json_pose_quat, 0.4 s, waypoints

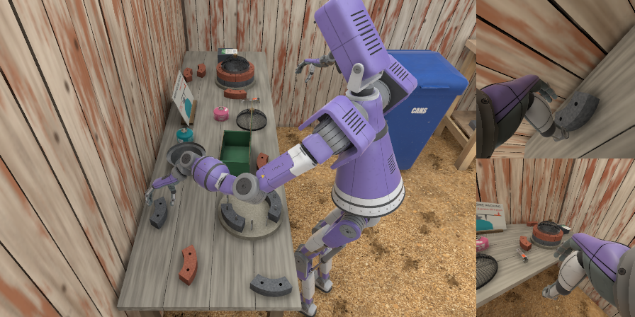R 541 -545 214, 31 29 -91, 93 -30 22, 69, tips 14 5 125, 21 89 126, 3 89 126, -13 89 122. L 536 510 82, -14 38 -91, -76 -63 -15, 69, tips 15 -5 124, 21 -89 126, 4 -89 125, -12 -89 122. Base. Camera -257 991 1109, 47 -58 -67, -77 -64 1
{"right": {"position": [0.541, -0.545, 0.214], "rotation": [0.024, -0.778, -0.589, -0.215], "gripper": 0.069, "thumb": [0.014, 0.005, 0.125], "index": [0.021, 0.089, 0.126], "middle": [0.003, 0.089, 0.126], "ring": [-0.013, 0.089, 0.122]}, "left": {"position": [0.536, 0.510, 0.082], "rotation": [0.150, -0.893, 0.400, 0.143], "gripper": 0.069, "thumb": [0.015, -0.005, 0.124], "index": [0.021, -0.089, 0.126], "middle": [0.004, -0.089, 0.125], "ring": [-0.012, -0.089, 0.122]}, "base": [0.000, 0.000, 0.000]}

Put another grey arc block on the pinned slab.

{"right": {"rotation": [0.024, -0.778, -0.589, -0.216], "thumb": [0.015, 0.005, 0.125]}, "left": {"position": [0.543, 0.510, 0.077], "rotation": [0.151, -0.892, 0.403, 0.142], "thumb": [0.015, -0.004, 0.124], "index": [0.021, -0.089, 0.125]}}
